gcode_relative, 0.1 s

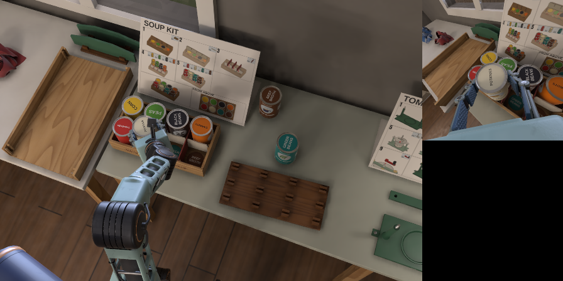R 533 203 183, 57 49 -66, 65 -76 -1, 73. Camera -12 -242 1575, 37 15 -92, 26 -96 -6

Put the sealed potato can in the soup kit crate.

G91 G1 X0.2 Y1.0 Z-0.8 A0.0 B0.0 C0.0 S63.9
